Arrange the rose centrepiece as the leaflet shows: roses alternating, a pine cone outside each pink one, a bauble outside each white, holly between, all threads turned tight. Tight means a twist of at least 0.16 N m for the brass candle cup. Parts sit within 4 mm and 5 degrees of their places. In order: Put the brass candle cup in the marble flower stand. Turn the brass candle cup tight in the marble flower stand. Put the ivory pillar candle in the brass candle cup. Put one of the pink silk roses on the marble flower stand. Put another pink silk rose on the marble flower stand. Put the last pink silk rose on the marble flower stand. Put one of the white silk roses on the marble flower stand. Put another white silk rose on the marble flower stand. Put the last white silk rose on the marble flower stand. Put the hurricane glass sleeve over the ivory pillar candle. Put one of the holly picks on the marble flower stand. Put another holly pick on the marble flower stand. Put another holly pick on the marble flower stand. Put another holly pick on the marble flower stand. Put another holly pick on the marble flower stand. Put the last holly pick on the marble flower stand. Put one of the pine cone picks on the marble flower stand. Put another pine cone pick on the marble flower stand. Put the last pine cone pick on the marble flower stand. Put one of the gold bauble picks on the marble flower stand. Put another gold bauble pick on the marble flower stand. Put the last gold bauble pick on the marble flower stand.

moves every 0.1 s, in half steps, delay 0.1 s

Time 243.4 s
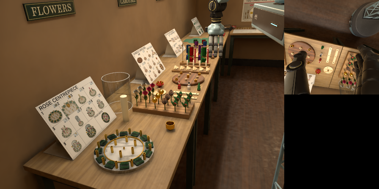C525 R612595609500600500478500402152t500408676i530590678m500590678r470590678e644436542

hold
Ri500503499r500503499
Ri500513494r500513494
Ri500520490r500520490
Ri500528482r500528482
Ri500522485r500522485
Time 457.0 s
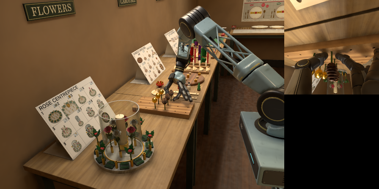C525 R538662583466584458578500438022t500477676i530624657m500521678r470622660e559537518

hold
R497498497t500504499m500497500r500503497e491502495
R497496494t500506499m500496500
Rt500506500m500496500
Rt500505500m500496500
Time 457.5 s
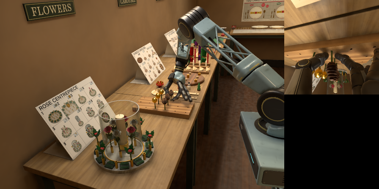C525 R537661582466584458578500438014t500481676i530624657m500518678r470621660e558537517

R500500500t500504500m500496500
Rt500505500m500496500
Rt500505500m500495500
Rt500505500m500495500
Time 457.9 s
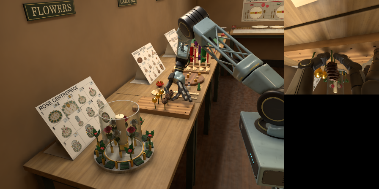C525 R537661582466584458578500438005t500486676i530624657m500514678r470621660e558537517

Rt500505500m500495500
Rt500501499m500498499
Rt500501499i500497503m500498498r500502499
R500498500i500495505r500500499
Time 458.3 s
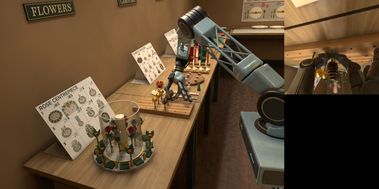C525 R537661582466584458578500438003t500487676i530624657m500513678r470621660e558537517

R500484500i500494505r500499500
R500464500r500497503
R500438500i500499501r500496503
R498420496i500498502m500498500
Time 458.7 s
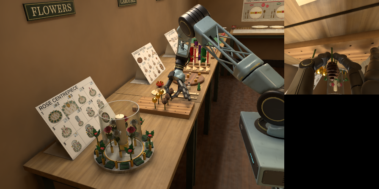C525 R537657582466584458578501438003t500487676i530618662m500513677r470620661e559535516

R490406488500498500500
R481402474500494500500i500500499r500499501
R463410454499490499500
R451424438499486499500
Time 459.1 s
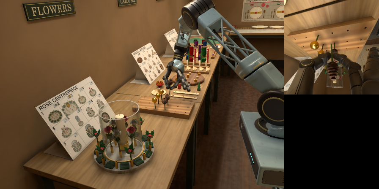C525 R534638579467584458580501439003t500487676i530617664m500513678r470616663e561525508

R438444423499484499500
R432460417500482500500
R431476413499480501500
R430484411497480500500
